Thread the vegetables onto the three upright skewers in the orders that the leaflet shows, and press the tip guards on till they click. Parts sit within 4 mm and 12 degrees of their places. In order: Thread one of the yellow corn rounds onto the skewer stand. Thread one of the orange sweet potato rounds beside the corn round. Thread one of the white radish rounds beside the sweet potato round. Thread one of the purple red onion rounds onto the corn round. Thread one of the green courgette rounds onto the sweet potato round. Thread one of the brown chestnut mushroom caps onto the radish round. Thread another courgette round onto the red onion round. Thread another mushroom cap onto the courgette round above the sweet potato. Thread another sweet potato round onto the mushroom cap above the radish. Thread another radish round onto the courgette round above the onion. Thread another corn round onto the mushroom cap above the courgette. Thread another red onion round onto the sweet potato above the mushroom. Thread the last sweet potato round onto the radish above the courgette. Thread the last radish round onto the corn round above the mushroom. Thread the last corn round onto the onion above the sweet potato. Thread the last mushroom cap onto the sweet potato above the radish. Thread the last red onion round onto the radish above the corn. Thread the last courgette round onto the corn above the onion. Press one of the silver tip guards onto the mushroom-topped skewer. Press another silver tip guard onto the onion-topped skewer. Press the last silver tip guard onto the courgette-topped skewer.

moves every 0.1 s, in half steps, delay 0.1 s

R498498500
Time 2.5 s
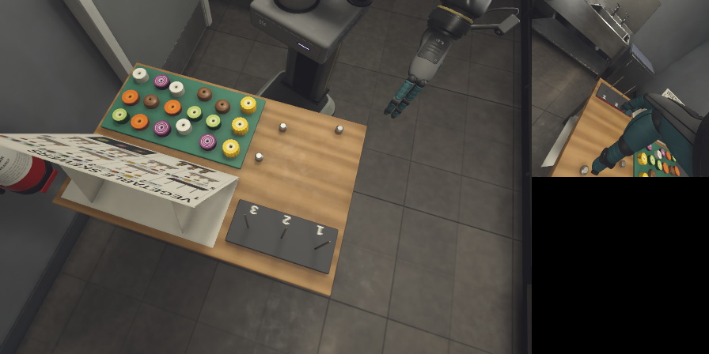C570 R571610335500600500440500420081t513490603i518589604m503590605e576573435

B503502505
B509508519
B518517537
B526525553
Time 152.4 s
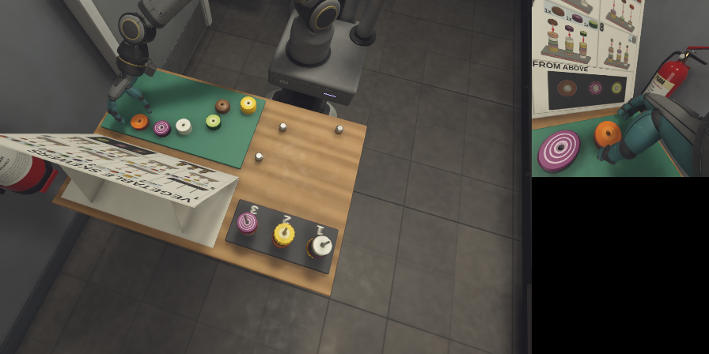C570 R416662355516592465409500458060t513503605i518575606m504575606e498588409

R500520500t500505500i500496500m500495500
R500510500t500504500i500496500m500495500
Rt500504500i500496500m500494500
Rt500504500i500495500m499495500
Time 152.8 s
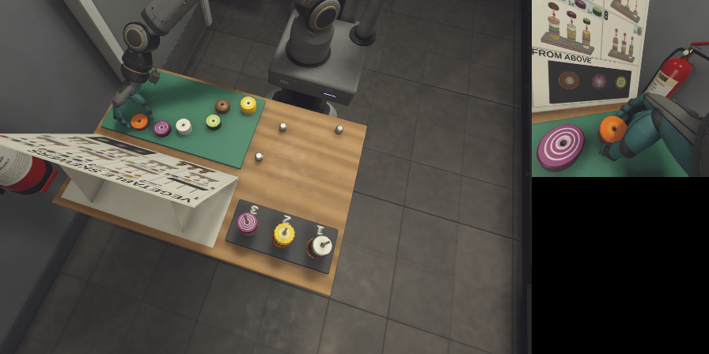C570 R416666354516592465409500458049t513508605i518570606m504569606e496589409

Rt500504500i500495500m499494500
Rt500499500i500495500m499500500
Rt500505499i500498499m500498499
Rt500511499i500496499m500497499
Rt501516498i500493499m500495499
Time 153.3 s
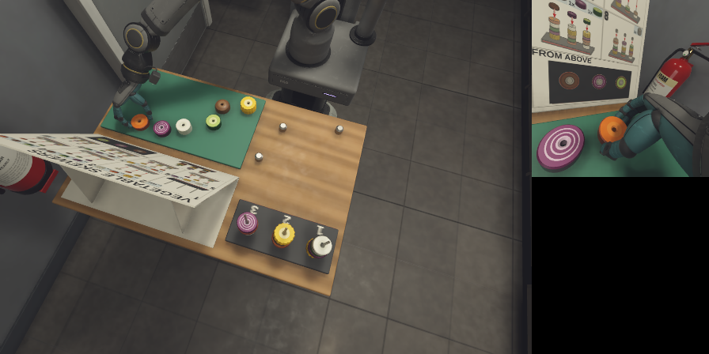C570 R416666354516592465409500458044t513510604i518566605m503566605e496589409

R502496500
R502478498t501514498i499490499m500494499
R506454495
R526432481500498500500
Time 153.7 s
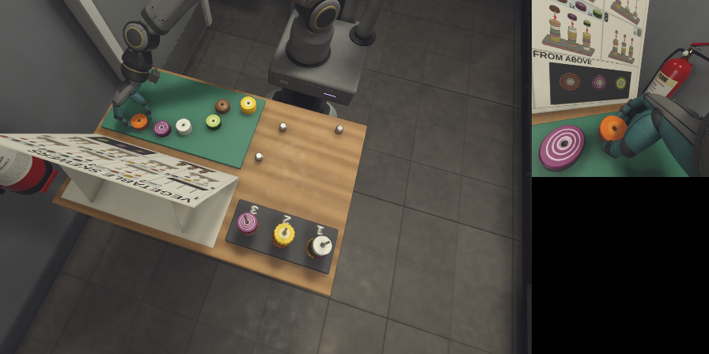C570 R416664354516592465409500458041t513512604i518566605m503565605e497588409

R553422467500496500500
R582428450500494500500
R597440442500494500500
R607456438500494498500
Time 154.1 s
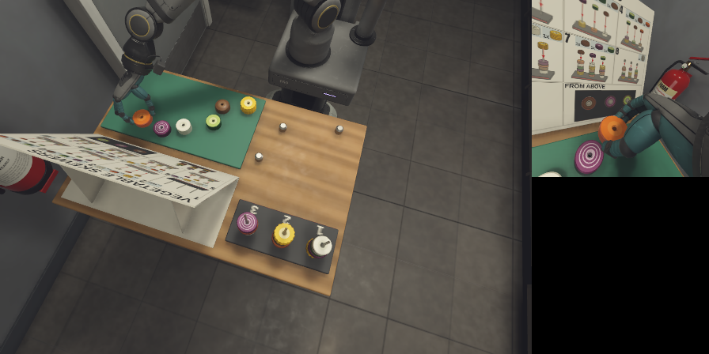C570 R424653349516592465410500457041t513512604i518565605m503565605e505582409

R608464435500494498500t500512499i500492499
R610472433500494498500t500510499i500493499m500496499
R612474433500494500500i500494499
R612476433500492500500
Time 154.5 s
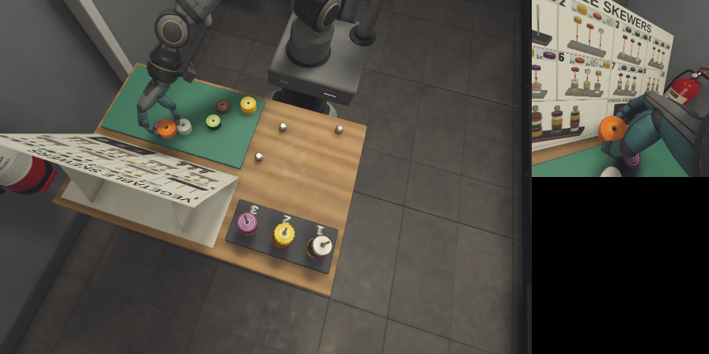C570 R446645336518592465412500453041t513511604i518565605m503565605e517576409

R612476433500492500500
R610476433i500493499
R610474431500494498500t500512498i500492499
R610474433500494498500t500514498m501495499
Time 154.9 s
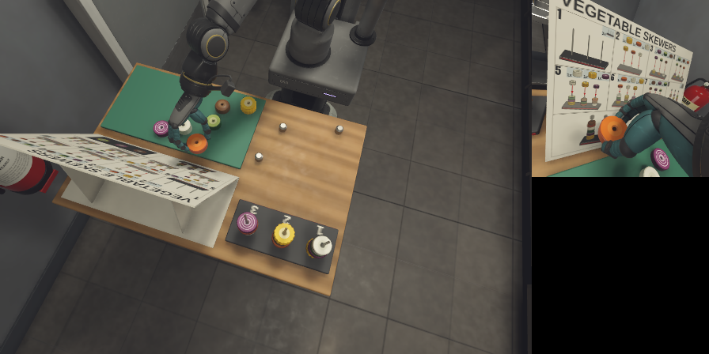C570 R466641324519592466414499450041t513511604i518565605m503565605e527573410

R608474431500492498500i499491499
R608474429500492500500t501514498
R608474427500494500500
R605472426500494500500
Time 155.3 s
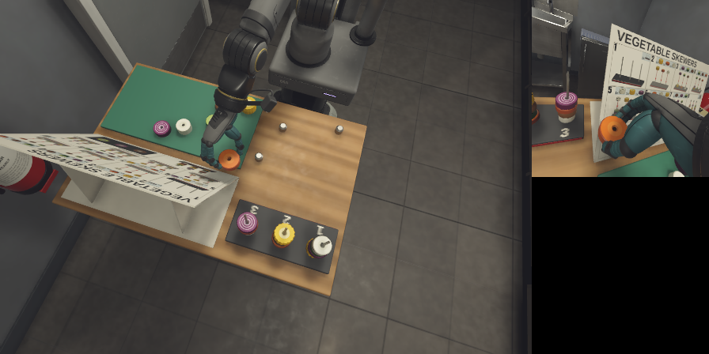C570 R483637313521592467416500446041t512512604i518565605m504565605e532572409

R603470426500494498500
R601468422500494498500
R599466420500494500500
R594464415500494500500
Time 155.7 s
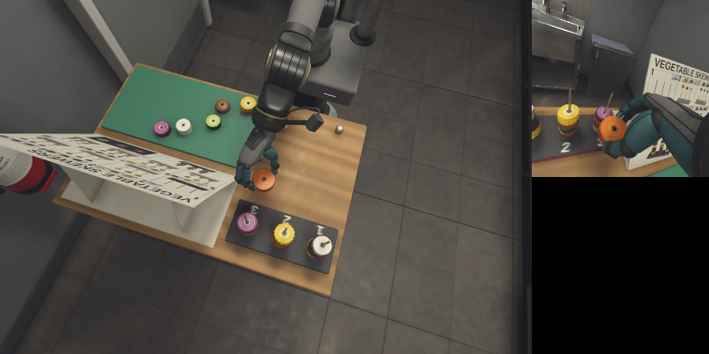C570 R505631297523592468418500443041t512512604i518565605m504565605e536574404

R588462411500494500500
R586466407498494500500
R586474407498494500500
R578486416498494500500
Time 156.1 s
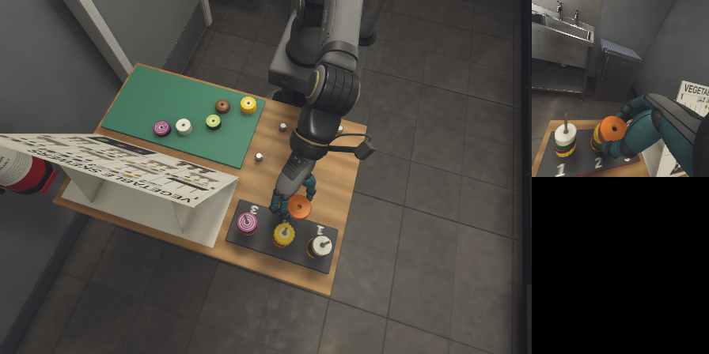C570 R521624281523592469420500440041t512512604i518565605m504565605e539579393

R567496427
R547500447
R531502465498498498500
R514502483
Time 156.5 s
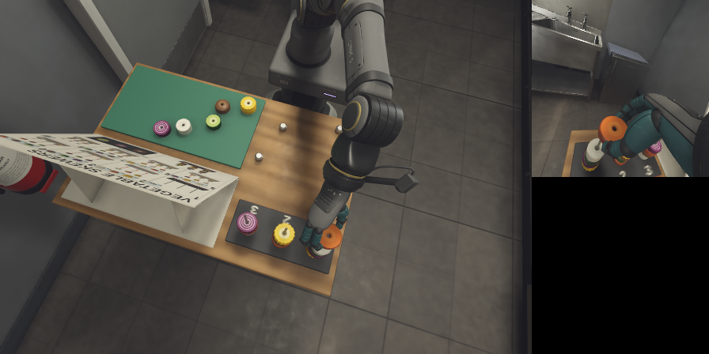C570 R532624269524592470421500438041t512512604i518565605m504565605e542589380

Rt502512499i500493499
Rt501510499i500494499m500496499
hold
hold
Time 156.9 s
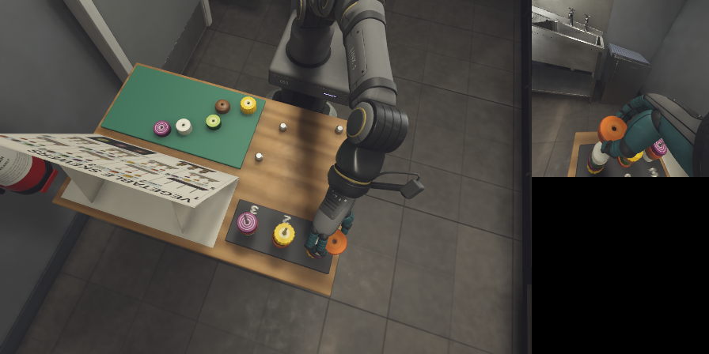C570 R534624267525592469422500438041t513511604i518565605m504565605e543592378

hold
Rt501512498i499493499
R496498502t501513498i499492499
Rt501515498i500491499m500495499
R496498502i500491499
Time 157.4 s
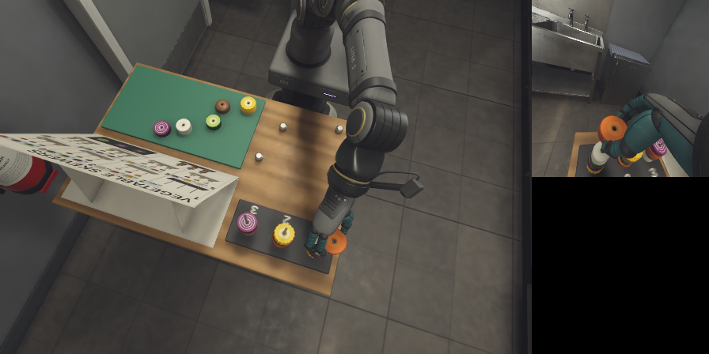C570 R534624267525592469422500438041t513512604i517565605m503565605e543591378

Rt500512499i500492499m500496500
Rt500510499i499494499
hold
hold
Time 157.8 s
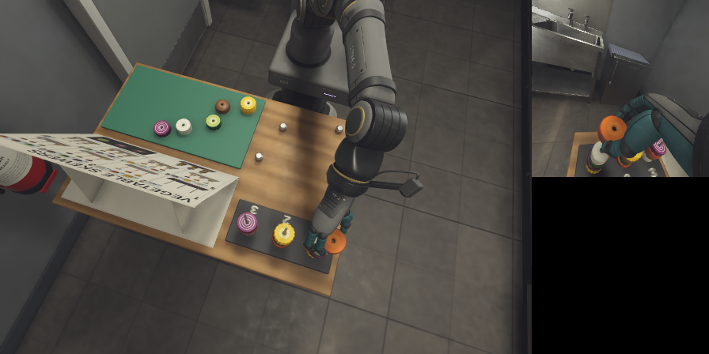C570 R533624267525592469422500438041t513511604i518565605m503565606e542591378

R498508502
R500518502
R500526502
R500530502
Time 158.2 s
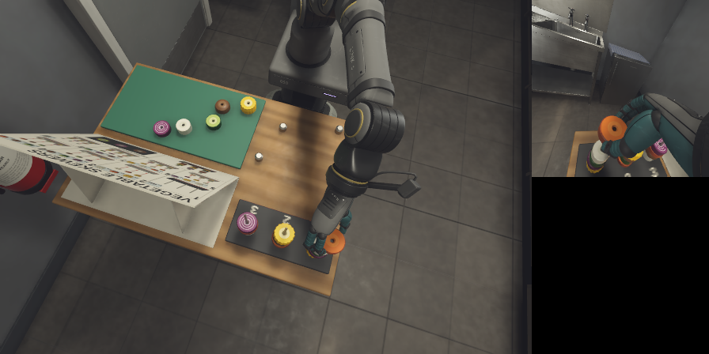C570 R533625268525592469422500438041t513511604i517565605m503565606e543591379

R498536500
R498546500
R498556500
R500560502
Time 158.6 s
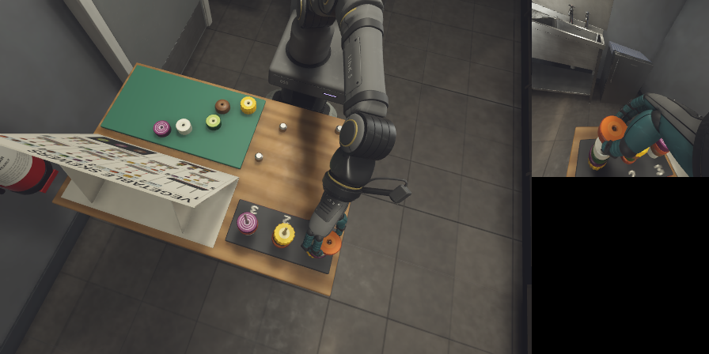C570 R533633268525592469422500438041t513511604i517565605m503565606e543590379

R498552502
R498540500t500508499i500495499m501497499
R498522500t500503500i500498500m500499500
R500510500t500499500i500501500m500501500
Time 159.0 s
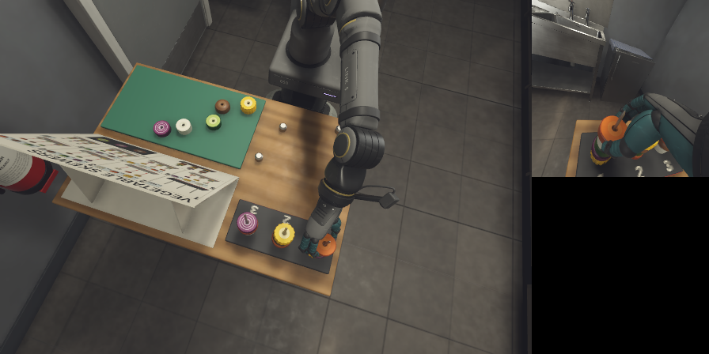C570 R534642268525592469422500438042t513511604i517566605m503565606e544591379

Rt500499500m500501500
Rt500498500i500502500m500502500
R498500500t500498500i500502500m500503500
Rt500495500i500506500m500507500
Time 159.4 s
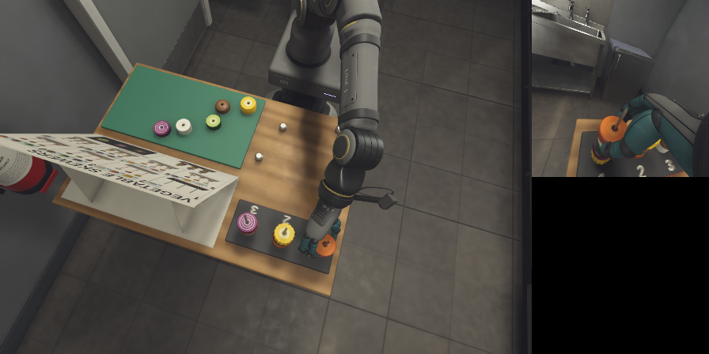C570 R534643268525592469422500438046t513509605i517568605m503567606e544591378

Rt500493500i500508500m500509500
Rt500495500i500506500
R498496502t500498500m500503499
R496478504
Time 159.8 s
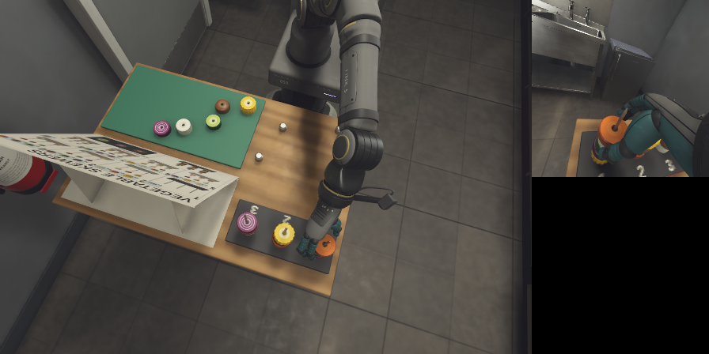C570 R534643268525592469422500438060t512503605i517575605m503575606e544591378

R497458512
R504446544
R510452579500502500500t500503500i500497500m500497500
R494468605500506500500i500498500m500499500
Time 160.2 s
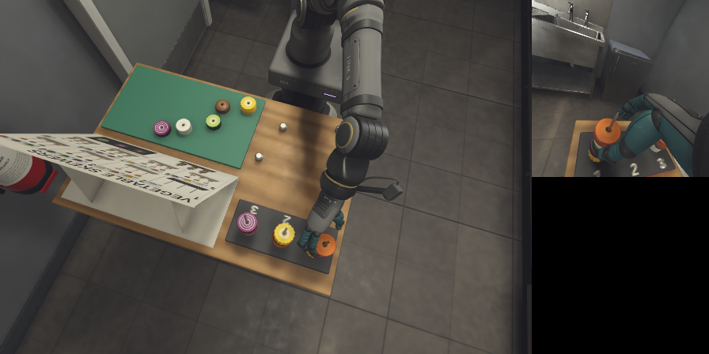C570 R534636272525592469422500438060t512503605i517575605m503575605e544588381

R466488610502512500500t500507500i500495500m500497500
R440502604502524500500t500501500i500499500m500499500
R425510594502536500500t500505500i500496500m500497500
R418514586502542500500t500499500i501500500m500499500
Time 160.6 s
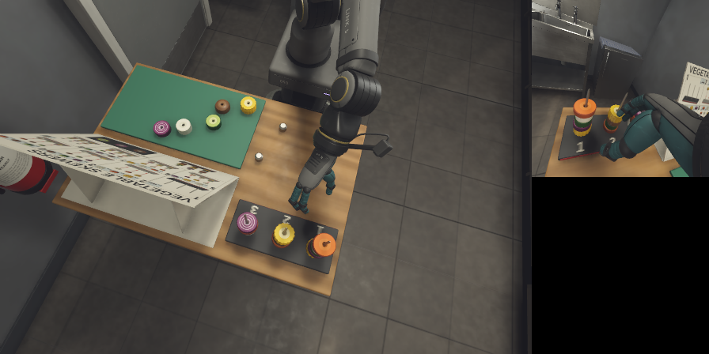C570 R528634291522592467416500446052t513507605i517571605m503573605e544576398

R413518579502544500500
R411518575502546500500i500501500
R411520573502546502500t500499500
R408520571502546502500
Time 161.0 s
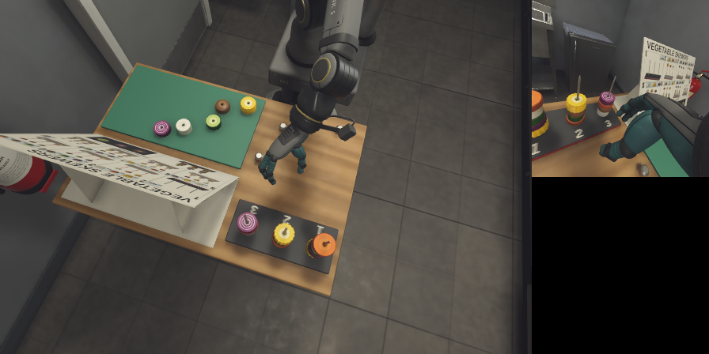C570 R513637305512592462405501470052t512507605i518571605m503572605e543573407

R408520571502546502500
R408520569500546500500
R408520569500544500500
R408520569500544500500
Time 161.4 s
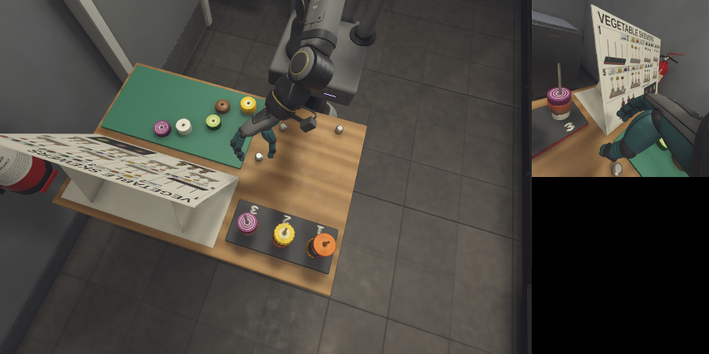C570 R496641318501592460400500498052t512507605i518571605m503572605e541571410

R408520569502544500500
R410522569502546500500
R410524567502546500500
R410526567500546500500
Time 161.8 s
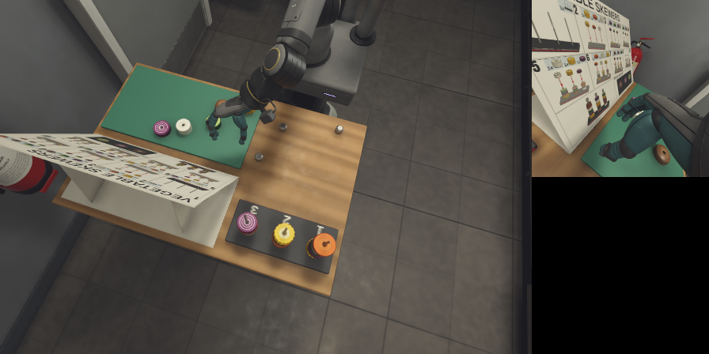C570 R480645331490592462403501526052t512507605i518571605m503572605e539571411

R410526567500544502500
R410528567500544502500
R412530565500544500500
R419532560500538500500
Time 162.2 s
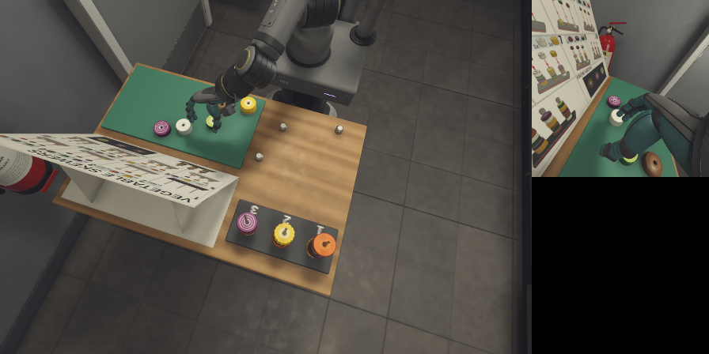C570 R463650343480592466414500551052t512507605i518571605m503572605e538573406

R431530553502530500500
R450524539
R464516526500508500500
R481508514
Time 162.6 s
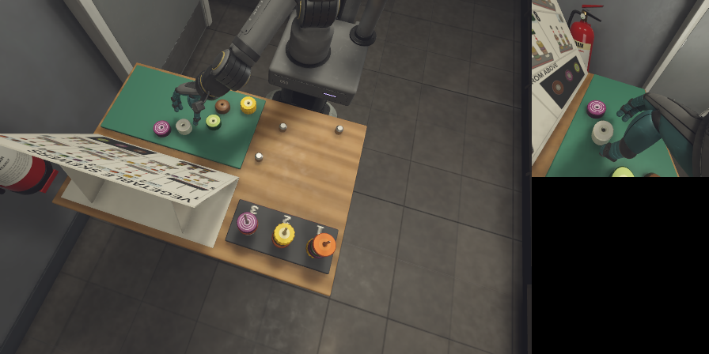C570 R452655352475592471424500565052t512507605i518571605m503572605e535576399

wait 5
R500500498
hold
hold
R500500498
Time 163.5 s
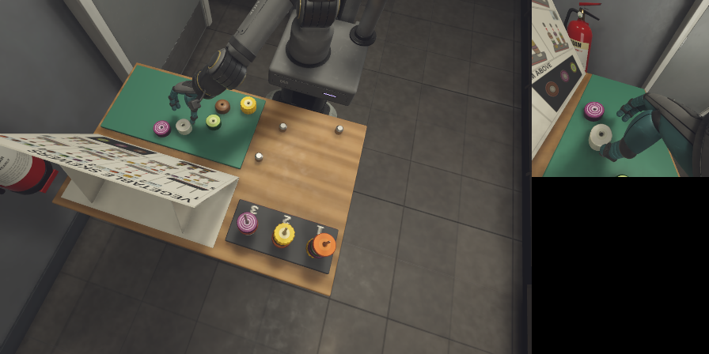C570 R450655353475592470425500566052t512507605i518571605m503572605e535576398

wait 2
R493512493
R489524487
R484538483
R487542485t500502500i500497500m500497500
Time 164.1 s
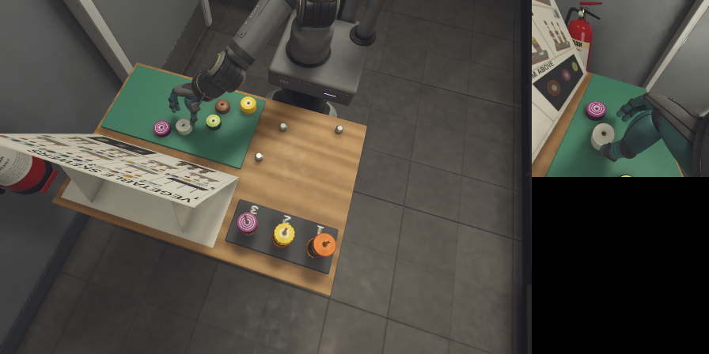C570 R449657352475592470425500566052t512507605i518571605m503572605e534577396

R491540491t500505500i500495500m500495500
R496532496i500495500
R500518500t500504500i500495500m500495500
R500508500t500504500i500495500m500495500
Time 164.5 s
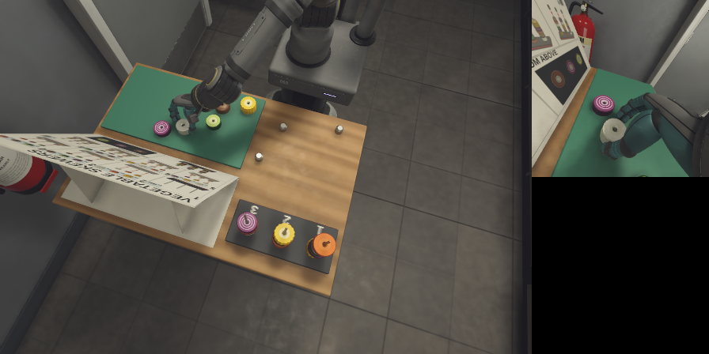C570 R448664350475592470425500566044t513511605i518567605m503568605e533581390

R500502500t500504500i500495500m500495500
Rt500504500i500495500m500495500
Rt500499500i500501500m500495500
Rt500501500i500499500m501500500
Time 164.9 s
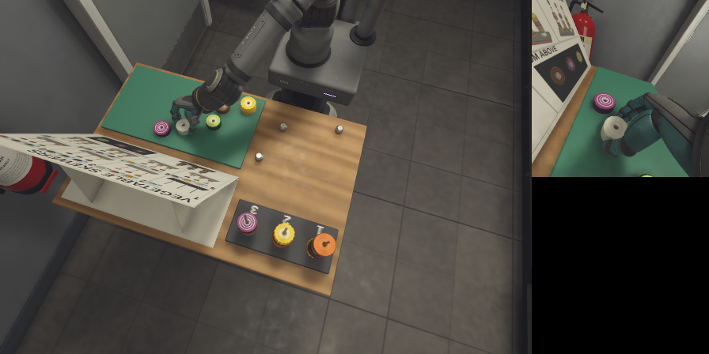C570 R448665350475592470425500566037t513513605i518562606m503562605e533581390

Rt500507499i500496499m500500499
Rt501513498i500492499m500498499
Rt501511498i500493499
R500496500i500493499m500496500
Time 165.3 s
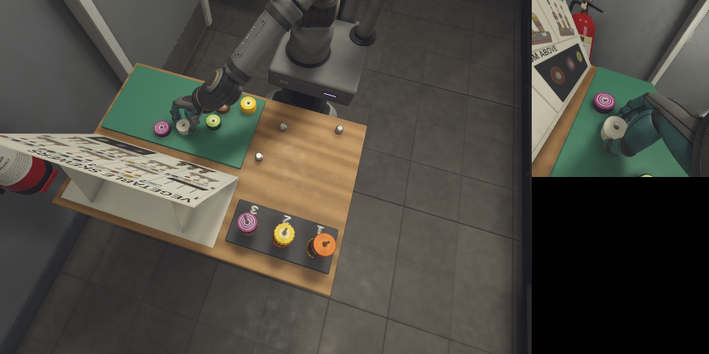C570 R448665350475592470425500566035t513515604i518562605m503562605e533581390

R498478498t501510498i499492498m500496499
R500454496500498500500
R514428481500486500500t501511499
R531416463500474500500i500493499
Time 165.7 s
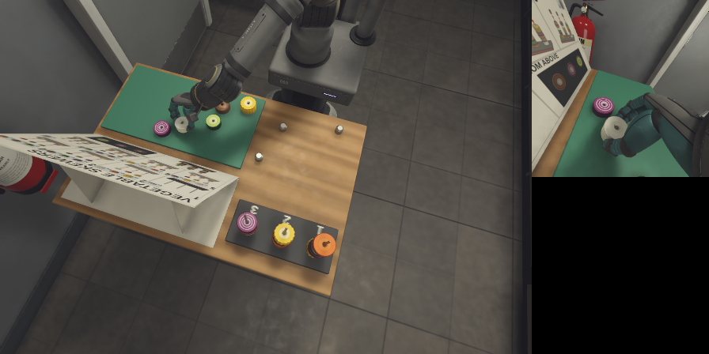C570 R448662350475592470424500565034t513515604i518561605m503561605e533580391

R549416443500464500500t501512498
R558426430500458500500
R565436421500456500500i500492499
R569442419500454500500m500496499
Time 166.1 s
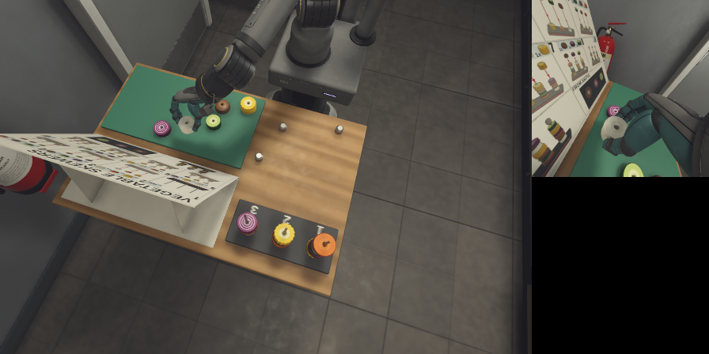C570 R457646339482592465411500546034t513515604i518561605m503561605e535575401

R570446417500456500500t501512498i499491498
R572452417500456500500
R572454415500456500500t501513498
R572456413500454500500
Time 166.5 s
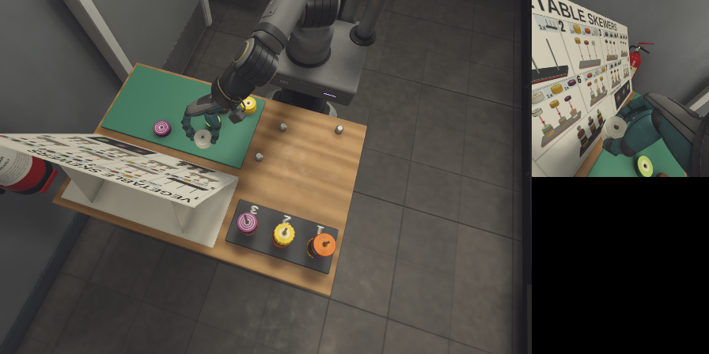C570 R468638326491592462403500524034t513515604i518561605m503561605e537573405

R572458413500454500500i500491498
R572460413500454500500t501514497
R574464413498456498500
R574466413498456498500
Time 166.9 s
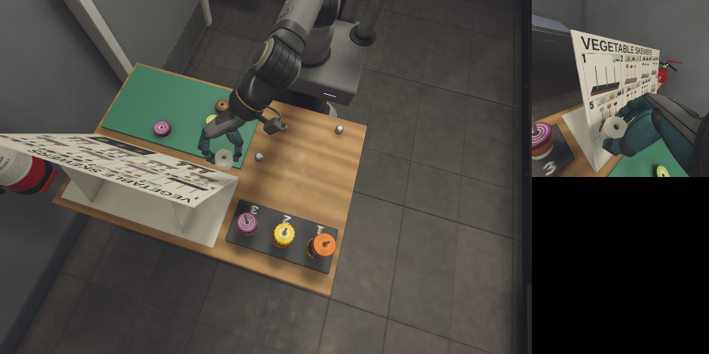C570 R484629308503592462400500492033t513515604i518561605m503561605e538574403

R576472410498456498500
R576474408500454500500
R576480408500454500500
R576486408498456500500
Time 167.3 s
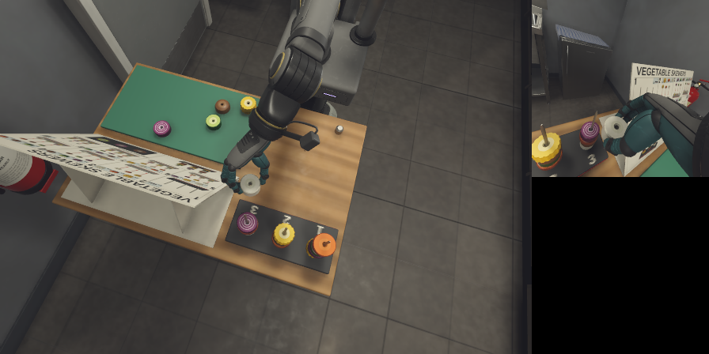C570 R496625294512592464405500468033t513515604i518561605m503561605e538577396

R570492417498462498500
R559498428498472498500
R543500448498484500500
R529502465498492500500
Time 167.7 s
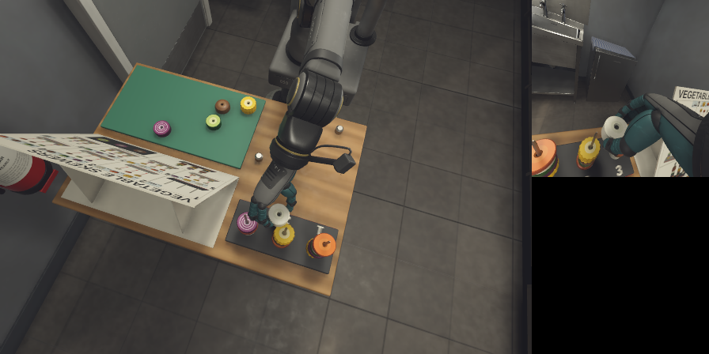C570 R510623277521592468416500445033t513515604i518561605m503561605e536583387

R514500483
hold
R500500498
R498500500
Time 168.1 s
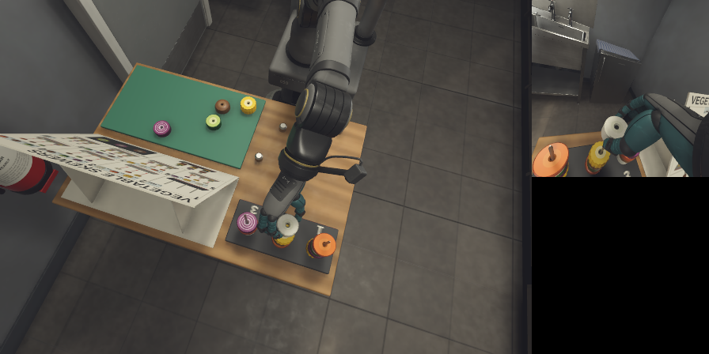C570 R513623274522592468418500443033t513515604i518561605m503561605e537586383

hold
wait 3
R496498502
hold
hold
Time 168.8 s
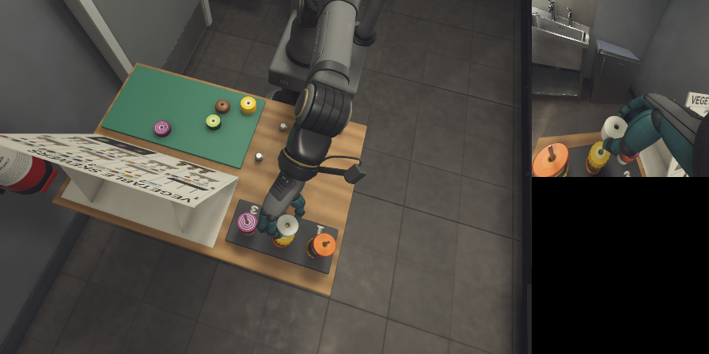C570 R513623274522592468418500443033t513515604i518561605m503561605e537586383

hold
R502506500
R504516500
R504522500
R502524500
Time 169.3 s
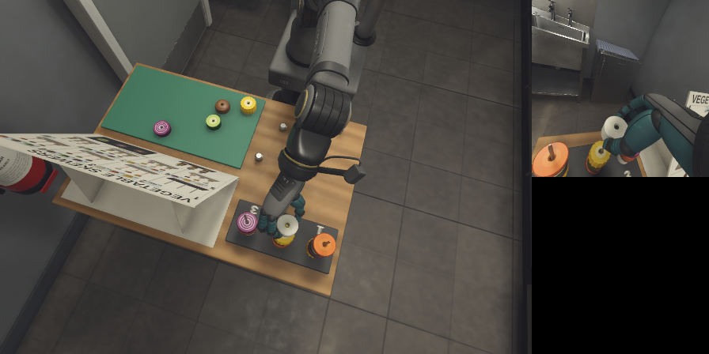C570 R513624274522592468418500443033t513515604i518561605m503561605e537586383

R500526500t500513498m501495499
R498530500
R498542500
R498552500
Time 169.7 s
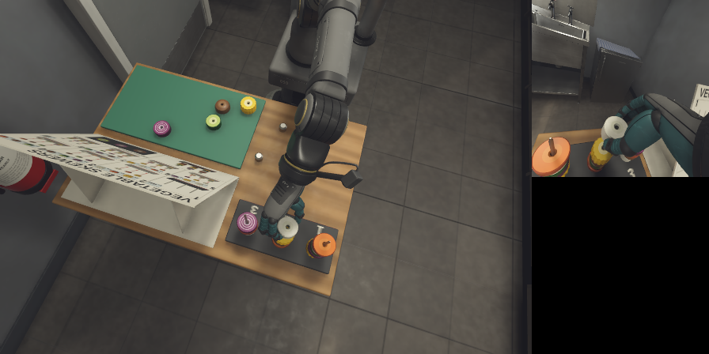C570 R514629274522592468418500443033t512515604i518561605m504561605e537586383

R500558500
R500554500
R498542502
R498530502t501511498i499493498m500497499
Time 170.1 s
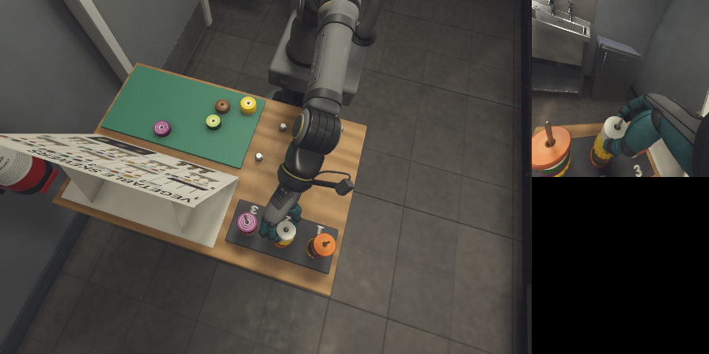C570 R514639274522592468418500443033t512515604i518561605m504561605e538587382

R498518500t500504500i500498500m500499500
Rt500499500i500501500m500501500
Rt500499500i500501500m500501500
Rt500498500i500502500m500502500
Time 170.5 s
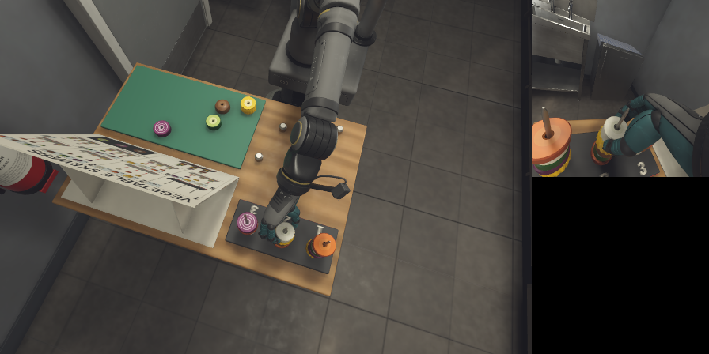C570 R514643274522592468418500443036t512514605i518562605m504562605e538587382

Rt500498500i500502500m500502500
Rt500495500i500506500m500506500
Rt501494500i500508500m500508500
Rt501496500
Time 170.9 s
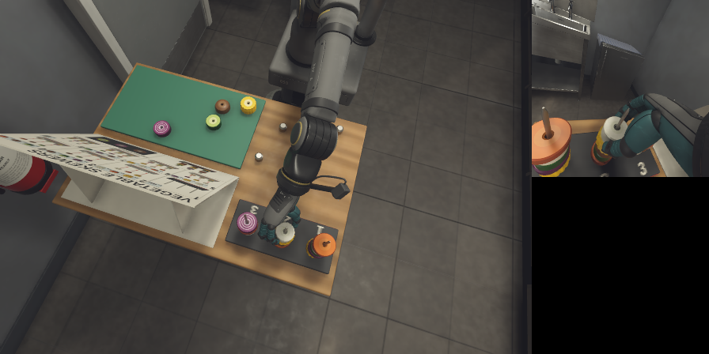C570 R514643274522592468418500443042t512511605i518565605m504565605e538588382

R498496502
R498478504
R499456512
R506438538
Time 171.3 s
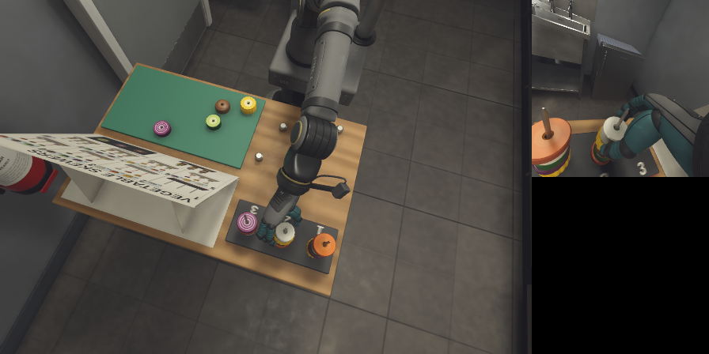C570 R514642274522592468418500443052t512507605i518571605m504571605e538587382

R511434569t500497500i500503500m500503500
R509438598500498500500
R499448611502494500500
R479460615502484500500
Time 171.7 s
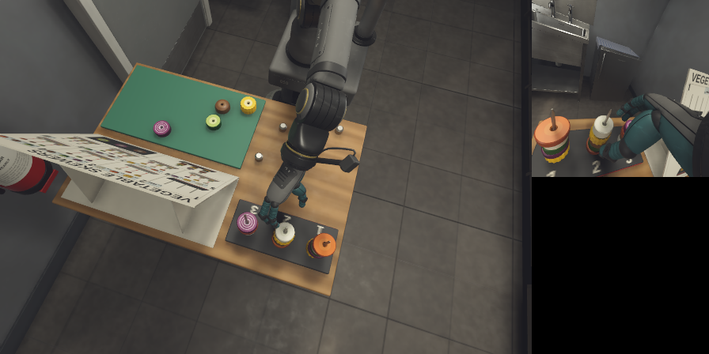C570 R515633282522592467418499443054t512506605i518573605m504573605e539579393

R459468614502476500500
R445476614502472500500
R440484610502472500500
R438496610502470500500
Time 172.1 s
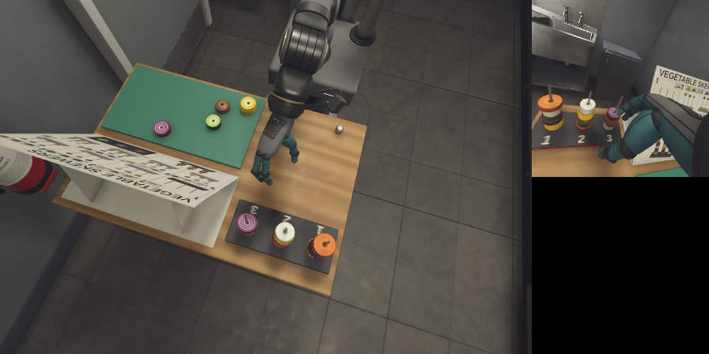C570 R510625305526592470425499434057t512504605i518574605m504574605e537571412

R442510612502470500500
R448526611502470500500
R456540611502470500500
R464552608500470500500
